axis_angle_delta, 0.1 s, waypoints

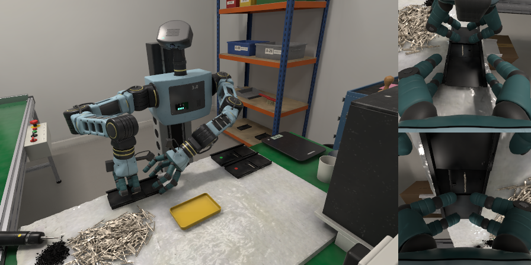R 471 -427 18, 0 -11 -99, 100 -2 0, 17, tips 19 -18 111, 19 15 109, -19 15 109, -19 -15 109. L 471 -333 30, -5 -87 -50, -100 3 6, 72, tips 19 44 131, 19 -44 131, -19 -46 131, -19 46 131. Camera 1089 -515 493, -78 46 -43, 52 85 -4

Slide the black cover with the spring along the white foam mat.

right position: 0.0 -1.5 1.5; rotation: -0.18 0.10 0.98 0.5; gripper: 1.5; thumb: 0.0 0.3 -0.2; index: 0.0 0.0 0.0; middle: 0.0 0.0 0.0; ring: 0.0 0.0 0.0
left position: 0.0 0.0 0.0; rotation: -0.10 0.20 0.97 0.6; gripper: 7.2; thumb: 0.0 0.0 0.0; index: 0.0 0.0 0.0; middle: 0.0 0.8 0.0; ring: 0.0 -1.1 0.1
